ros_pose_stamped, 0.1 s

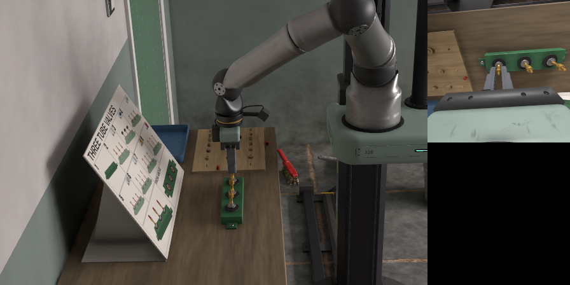R 210 -377 70, 0 0 -100, 100 2 0, 11. Base. Camera 1824 -294 893, -90 -7 -42, -5 100 -6
pose: {position: {x: 0.2102, y: -0.3765, z: 0.0703}, orientation: {x: -0.700, y: -0.714, z: 0.000, w: 0.000}}
gripper: {position: 0.0108}
base: {forward: 0.0000, left: 0.0000, turn_left: 0.000}

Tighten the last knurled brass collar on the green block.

gripper: {position: 0.0258}
base: {forward: 0.0001, left: 0.0000, turn_left: 0.000}
